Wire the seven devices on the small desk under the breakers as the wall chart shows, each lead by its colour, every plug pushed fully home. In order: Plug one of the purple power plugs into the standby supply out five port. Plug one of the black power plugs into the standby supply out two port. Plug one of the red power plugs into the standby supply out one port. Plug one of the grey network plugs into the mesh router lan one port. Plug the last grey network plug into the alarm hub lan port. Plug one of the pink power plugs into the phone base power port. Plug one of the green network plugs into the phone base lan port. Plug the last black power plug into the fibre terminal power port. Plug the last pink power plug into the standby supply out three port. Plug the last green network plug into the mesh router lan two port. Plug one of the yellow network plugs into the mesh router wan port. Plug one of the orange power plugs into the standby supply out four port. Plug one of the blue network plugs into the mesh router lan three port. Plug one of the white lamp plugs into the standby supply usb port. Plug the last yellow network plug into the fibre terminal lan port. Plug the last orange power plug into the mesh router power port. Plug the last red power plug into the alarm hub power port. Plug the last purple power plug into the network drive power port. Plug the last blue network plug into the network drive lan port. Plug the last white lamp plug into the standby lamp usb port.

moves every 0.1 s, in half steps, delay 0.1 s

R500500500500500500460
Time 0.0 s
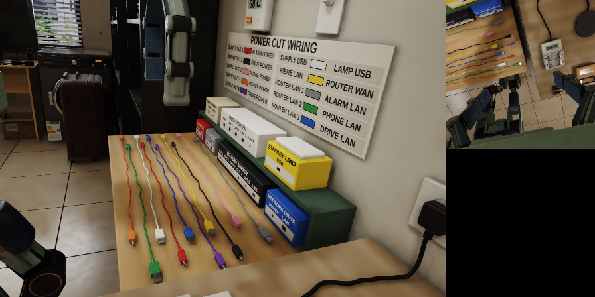C521 R482515346500600500536500407138e406406367

R498504516500494500460
R490512541502488499460
R485518568505480497460
R481524588507472498460
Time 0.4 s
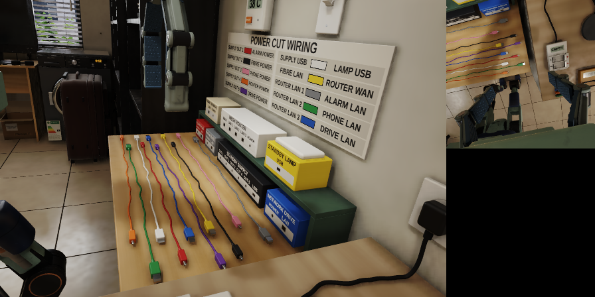C521 R480517352500600501541501409115e405405368

R480526600507468498460
R478528600507470498460
R478526600507470496460
R478526600507470496460
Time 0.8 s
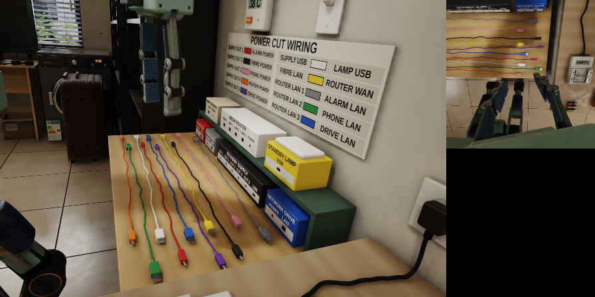C521 R476523374502600506561504421057e402404372

R478526600509468498470
R480528600509468498500
R480528598507470498500
R478526598507470498500
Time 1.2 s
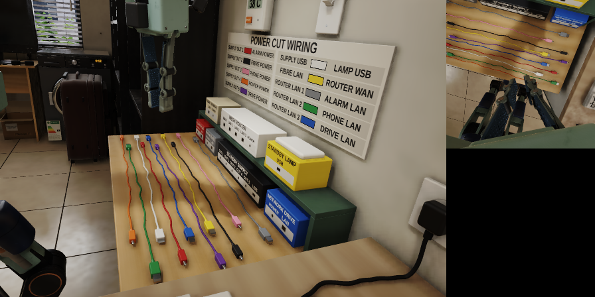C521 R471529396501599512579506439020e403404376

R478526600509470496500
R478528600509468496500
R478526598507470498500
R480526600507470498500
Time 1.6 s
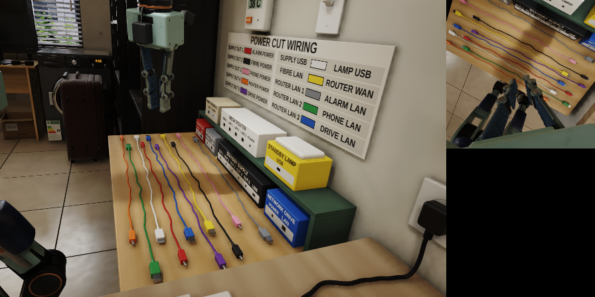C521 R466535418500599517591507459020e407405379

R479528602509468496500
R478528598509468496500
R479526596509470496500
R477526602509470496500
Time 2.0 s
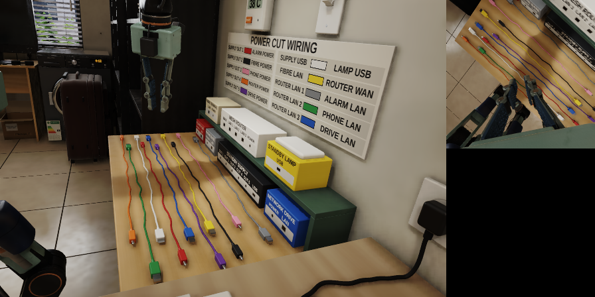C521 R462541440498598522598506482020e416409384

R478526600507470498500
R480526600507470498500
R478528598507470496500
R478526598509468496500
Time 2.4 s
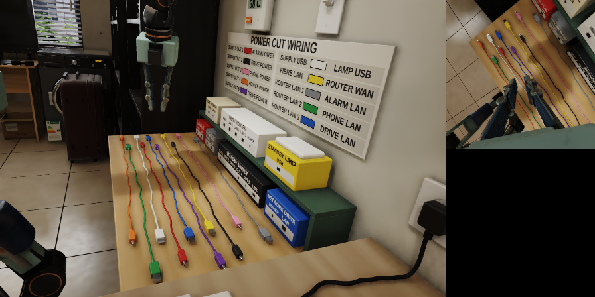C521 R457547462494596526600505506020e426415393

R479524594509470496500
R481524586509470496500
R484518570507472496500
R489512551507478498500
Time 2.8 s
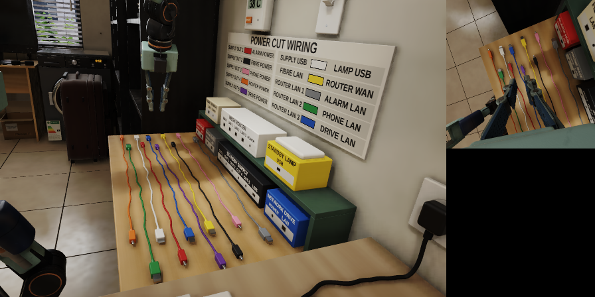C521 R452553482489595529596502530020e434424403

R494508529504486499500
R499504510
R499500502
hold
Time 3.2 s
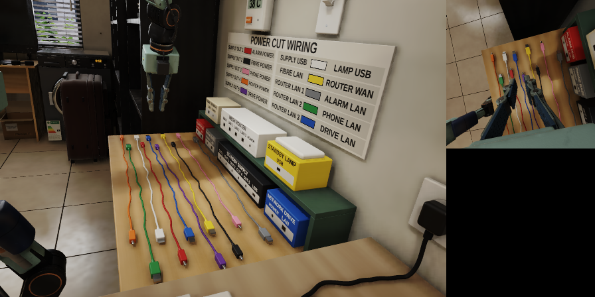C521 R451554488487595530593501538020e437429406

hold
R500504500
R500516500e504518495
R500534500e504536495
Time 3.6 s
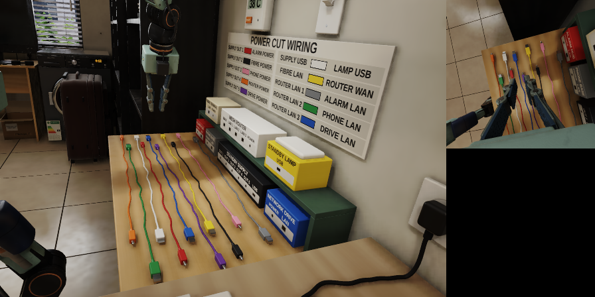C521 R451555488487595530593500538020e437429406

R500546500e502544499
R500550500e503546503
R502546501e501542502
R500540500e500540500
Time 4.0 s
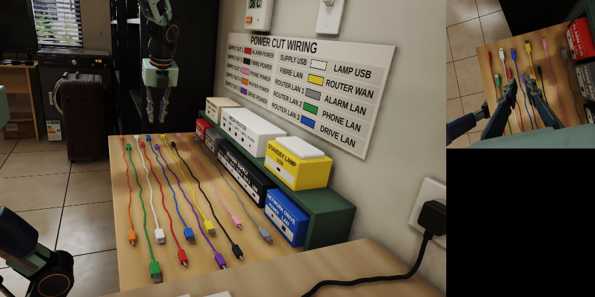C521 R451564488487595530593500538020e438438406

R500538500e499538498
R500538500e498538499
R500538500e498538499
R500528500e495534496
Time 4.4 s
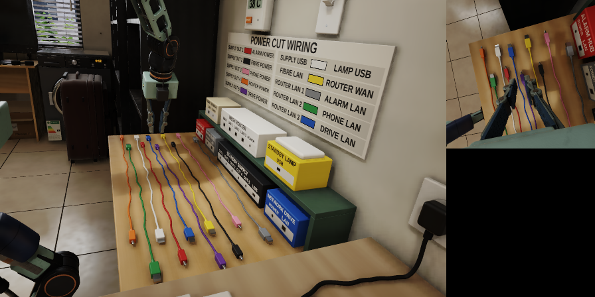C521 R451574488487595530593500538020e438447406

R500514500e495520494
hold
hold
hold
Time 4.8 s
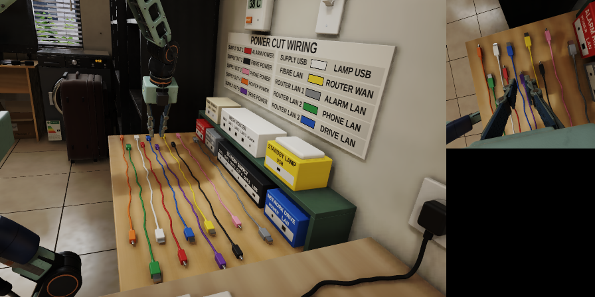C521 R451576488488595530593500538020e437451406

hold
R501520504500498500500
R502540509501498498500
R502546507501498498500
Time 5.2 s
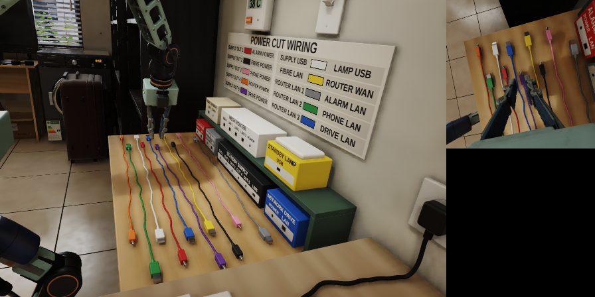C521 R451579488487595530592500538020e438452406

R501538502
R500528500
R500518500
R500508500
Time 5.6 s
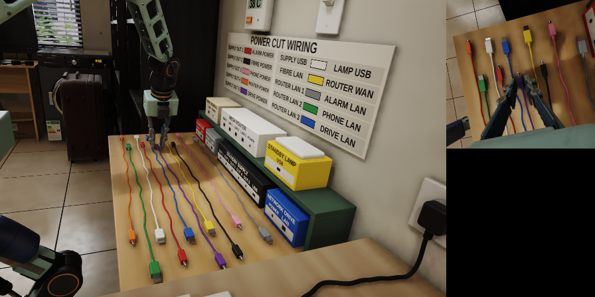C521 R452587489488595530592500539020e441457410

R500506500
R500506500500500500480
hold
hold
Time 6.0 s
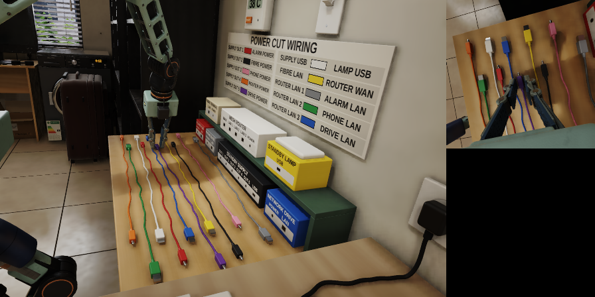C521 R451587489487595530592500539016e441458410

hold
hold
hold
hold
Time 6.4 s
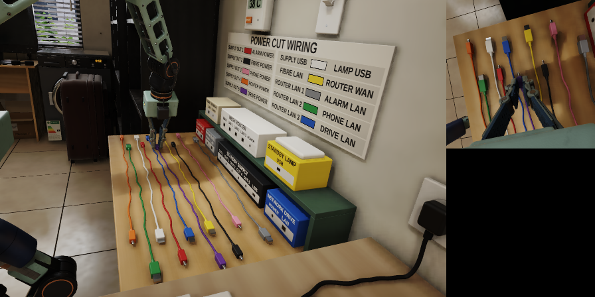C521 R451587489487595530592500539011e441458410

hold
R502478501500502500500
R502448501500506500500
R500420500500518500500
R500406500500530500500
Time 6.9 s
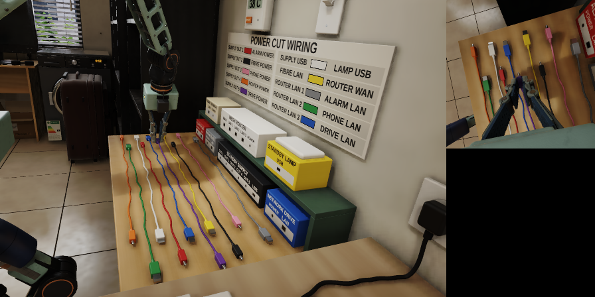C521 R452580489489594531594500535011e439454408

R502398499500534500500
R507400491499534502500
R525422470499534502500
R545446446499536502500
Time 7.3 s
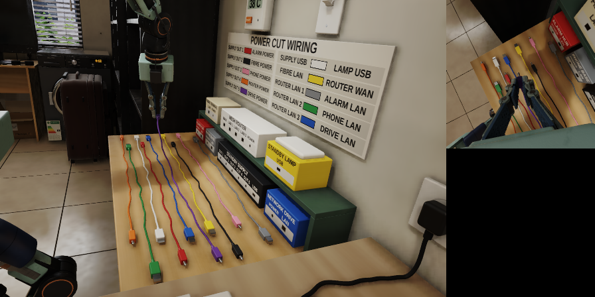C521 R453558488497594533599499510011e425440403

R557480431499536502500
R563508426500534500500
R566520423500536500500
R564520423498536499500
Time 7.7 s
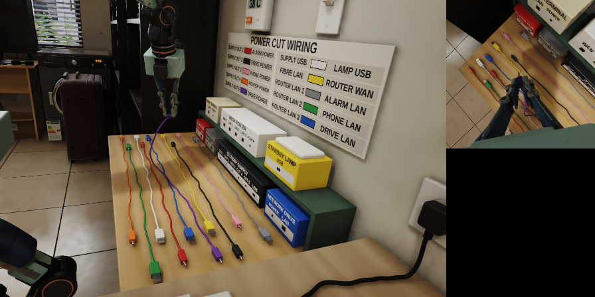C521 R466555472506594533598500483011e419435395

R564520421498536499500
R564522421498536499500
R566520421500536500500
R566520421500536500500
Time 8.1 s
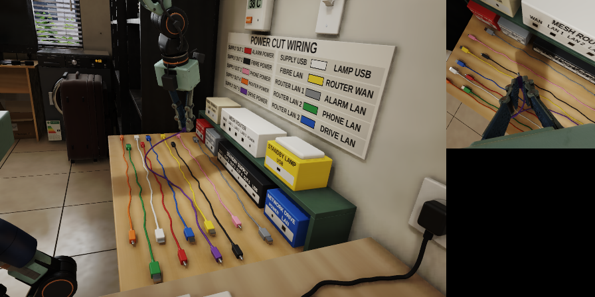C521 R478559457513595530591500460011e420435391

R564520421499536498500
R564522423498536499500
R563520425498534499500
R564522423500534500500
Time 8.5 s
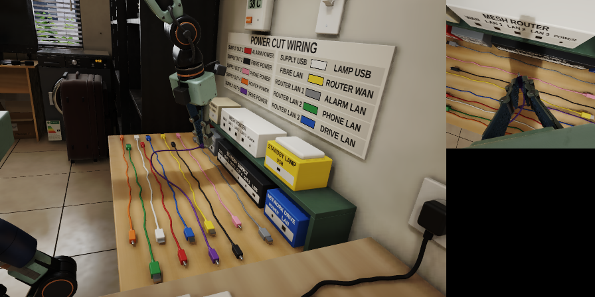C521 R494564437521595524575501434011e424436388

R561532426501536498500
R560542436499536498500
R550558456498536499500
R536564477498534499500
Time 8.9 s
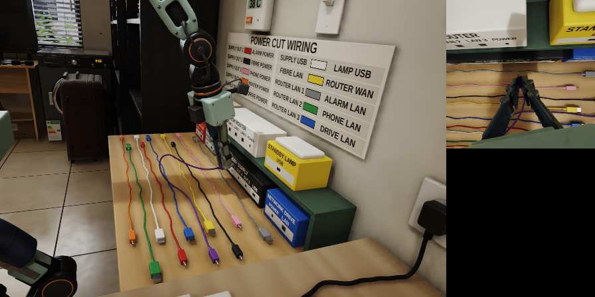C521 R508572422527595518554500416011e431441388

R521558492499530498500
R510544501501524498500
R503522503500512500500
R501506502
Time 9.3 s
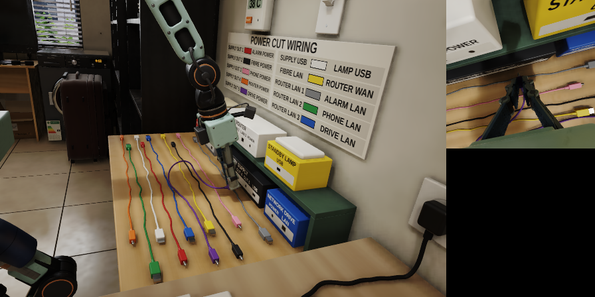C521 R512583420530595512536500407011e438448395

hold
R499500502500500500500
hold
R507498504
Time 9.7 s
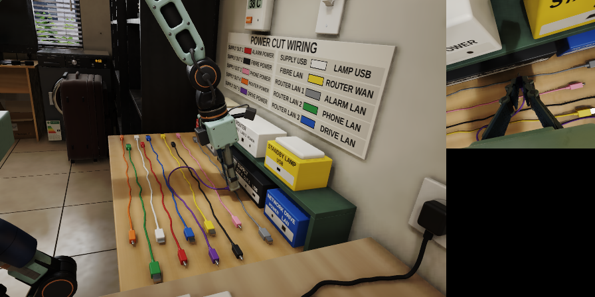C521 R512584421530595512535500407011e438449397

R515496506499500498500
R517498507
R513498506
R513500504
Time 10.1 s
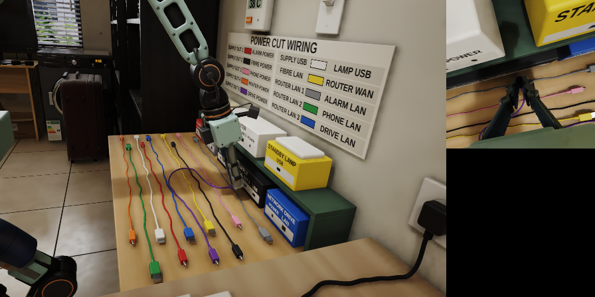C521 R514583422531594511535499406011e438450398

R515500506
R518498509
R520498510
R518498509
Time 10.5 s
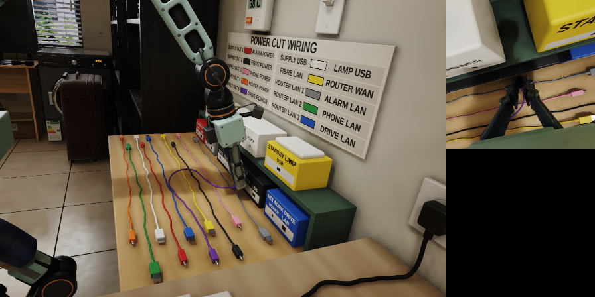C521 R516583422530595510535499406011e439451399

hold
R501498502
R494498500
R492498500
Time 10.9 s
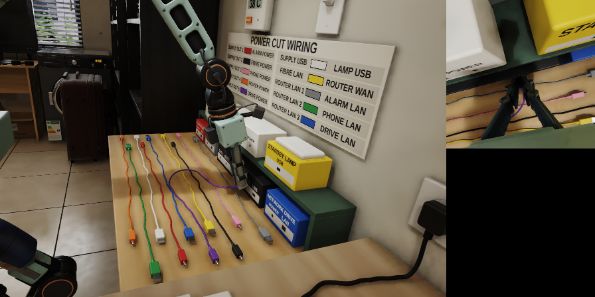C521 R517583422531595511535499406011e440451399

hold
hold
R494498500501500502515
R494498500501500502509
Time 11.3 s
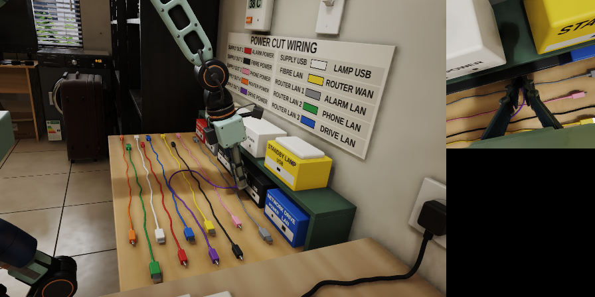C521 R517583422532594511535499406011e439451399

hold
hold
R497488497
R487468494500498500500
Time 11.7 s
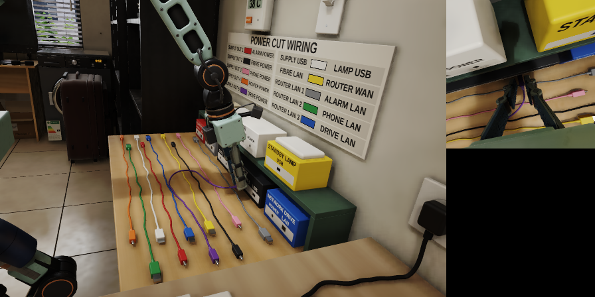C521 R516583422531594511535500406020e439451398

R475446499500488500500
R465432507500474500500
R457436525500466500500
R451454548500462500500
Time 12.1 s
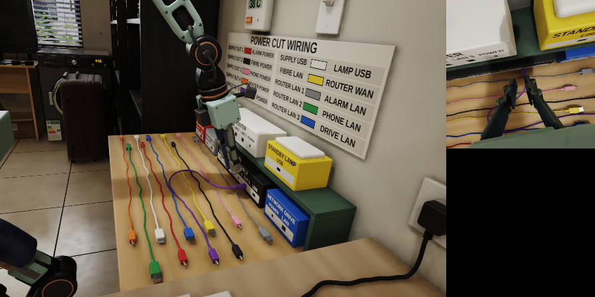C521 R511572423530594514544500410020e432443393

R450476567498462501500
R451490577499462502500
R452500580499462502500
R455502579500462500500
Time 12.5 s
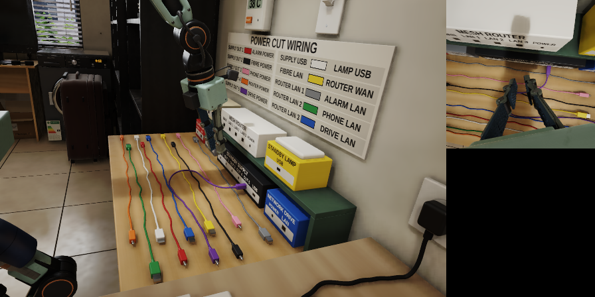C521 R500565436525594522568499427020e427439391

R453500582502462501500
R452500580502462501500
R452500580500462500500
R454500580500462500500
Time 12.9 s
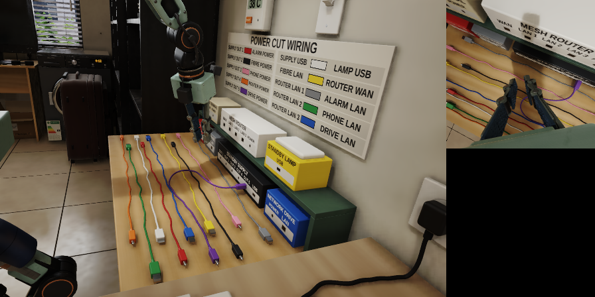C521 R489566456516594528588499453020e428440394

R454500580499462502500
R453500578499462502500
R452500580502462501500
R454500580502464501500
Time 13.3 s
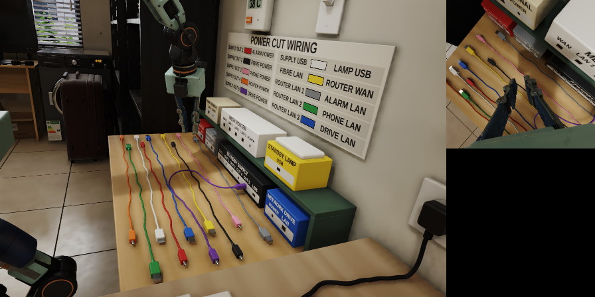C521 R479566474507595531598499480020e430443399

R454502580500462500500
R452508580500462500500
R457520569502462501500
R468536553502464501500
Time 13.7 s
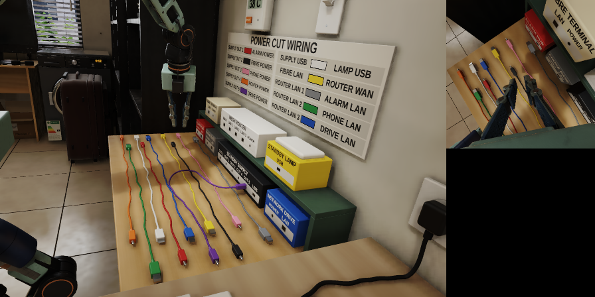C521 R468567491498595532600499509020e433448407

R480544532500468500500
R491542516500472500500
R499530504502482501500
R501514498502492501500
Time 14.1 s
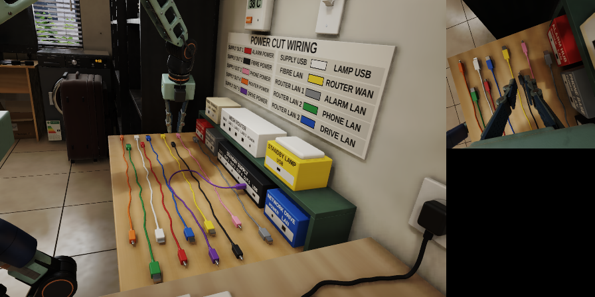C521 R465576497490595530595500532020e440457412

hold
R500498500
hold
R500506500
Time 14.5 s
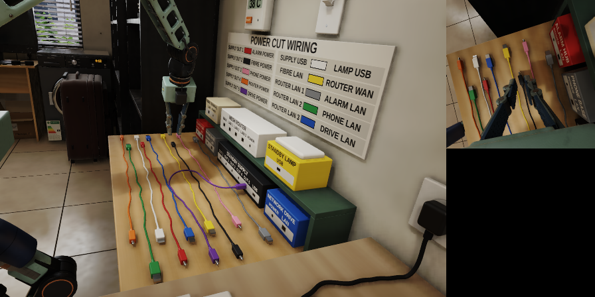C521 R465577497489595530594500534020e442459412

R498520501501498498500
R496532501
R498536499
R501532498
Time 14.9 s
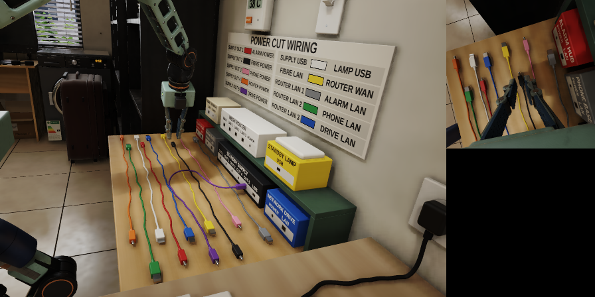C521 R464582497490595530594499535020e442461413

R501524498
R500514500
hold
R500500500
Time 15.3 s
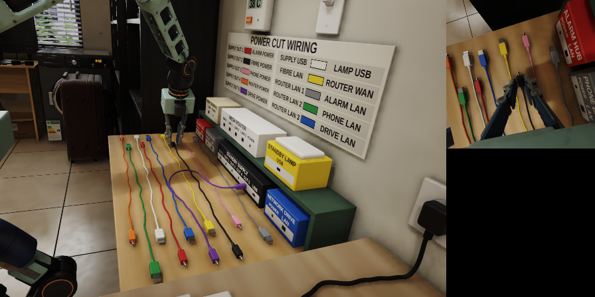C521 R464586497490595530594499534020e444464414

R500500500500500500480
R500500500
hold
hold
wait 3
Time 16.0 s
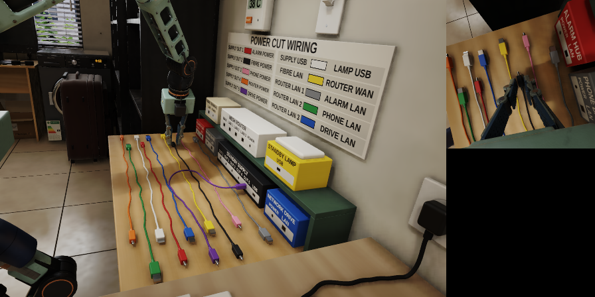C521 R464586497490595531594499534018e444464414

hold
hold
hold
R500480500500502500500
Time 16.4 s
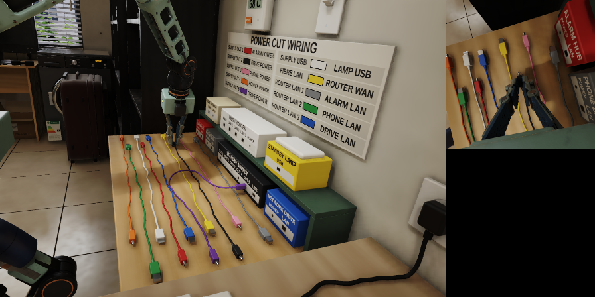C521 R464586497490595531594499534011e444464414

R500458500500506500500
R500438500500518500500
R500428500499530502500
R501424496499536502500
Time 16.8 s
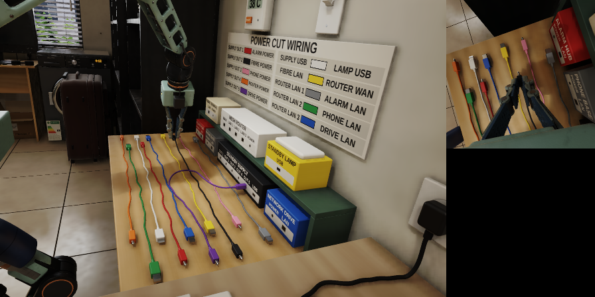C521 R464578497492595531596499528011e440458412

R504428493500538500500
R516436480500538500500
R529450465500536500500
R540474449499538502500
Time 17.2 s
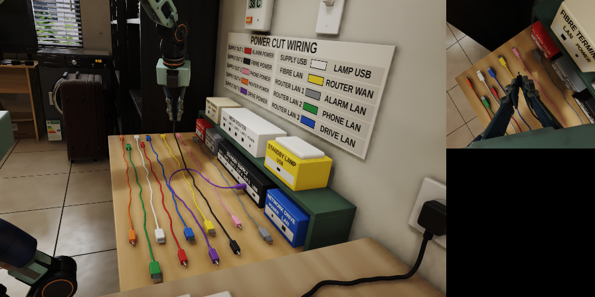C521 R466562495501594533600499499011e429446409

R546494440500538500500
R547508439500538500500
R545514438500538500500
R544516440498538499500
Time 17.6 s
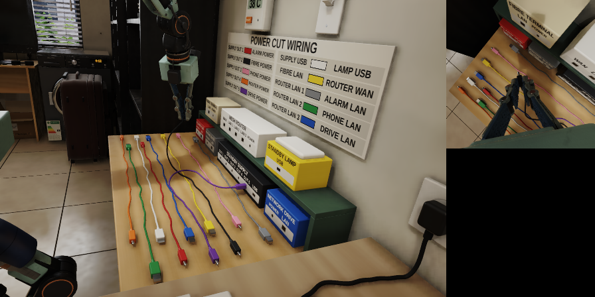C521 R475559483510594532596500471011e425441405

R546516440498538499500
R544516440500538500500
R545516438500538500500
R547518439498538499500
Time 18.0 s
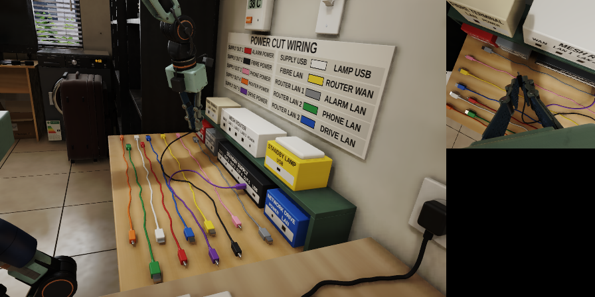C521 R485563470518594527583500445011e424440404

R545524444498538499500
R541536451500538500500
R538548461500538500500
R532552476500538500500
